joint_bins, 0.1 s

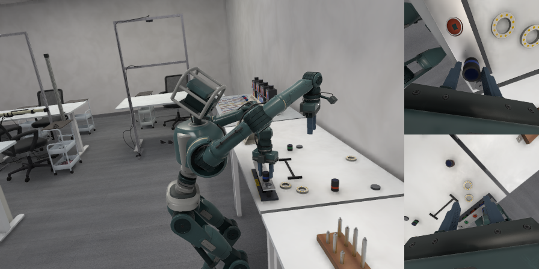R joints 137 31 -117 65 -54 106 65, 499 -245 328, 1 1 -100, -57 -82 -1, 49. L joints 109 -14 -95 85 -71 83 145, 319 -161 97, 0 0 -100, 76 -65 0, 41. Torso joints 319. Base. Camera 13 -1384 747, 2 95 -32, 99 -6 -11

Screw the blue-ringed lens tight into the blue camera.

128 128 128 128 128 128 128 113 127 128 128 127 128 129 124 66 128 128 128 128
